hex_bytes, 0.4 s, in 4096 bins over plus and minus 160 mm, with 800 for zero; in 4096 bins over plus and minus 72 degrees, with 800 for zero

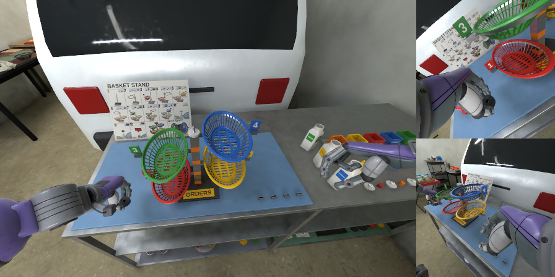R 302 331 208, -45 87 -22, -44 0 90, 17, tips 15 31 124, 24 63 125, 6 63 125, -10 40 66. L -276 501 235, 2 100 0, 5 0 -100, 24, tips 15 -23 125, 24 -63 125, 6 -62 125, -10 -42 56. Base. Head -6 44. Camera 1387, 0 69 72, 100 0 0

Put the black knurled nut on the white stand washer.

800800800800800800D3E80080080080080080080080080080080080090F77637D80F84B8C4E79800800800800800800800800800800800800800800800800800
